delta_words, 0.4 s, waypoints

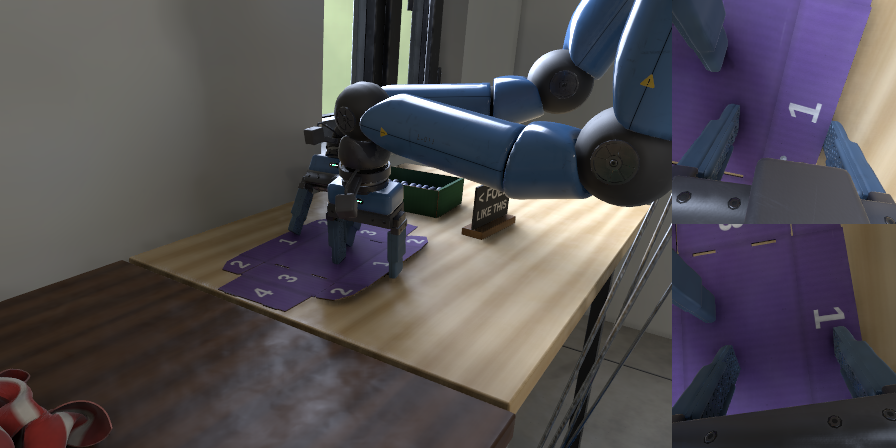R -15 322 902, -27 84 -47, -87 0 49, 88. L 54 326 796, 7 98 17, 88 2 -48, 81. Base. Camera 1061, 1 32 95, 100 -3 0

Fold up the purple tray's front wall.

R right 2 down 12 tipaway 1 tipright 1 open 1 L left 10 up 15 away 6 tipaway 8 cw 5 tipright 2 close 1 B500500500
